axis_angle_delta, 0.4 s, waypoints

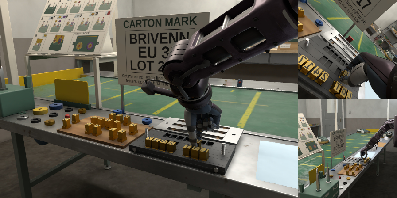R 417 -226 25, -1 -3 -100, 100 -3 -1, 7, tips 13 24 105, 13 50 105, 5 38 55, -8 35 49, -18 34 45. Base. Camera -54 -371 242, 84 48 -24, 49 -87 -1

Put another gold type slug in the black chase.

position: -0.1 0.0 1.2; gripper: 2.1; thumb: 0.0 -0.8 0.0; index: -0.1 1.1 0.0; middle: 0.0 0.1 0.3; ring: 0.0 -0.1 0.4; little: 0.0 0.0 0.2
base: 0.0 0.0 0.0
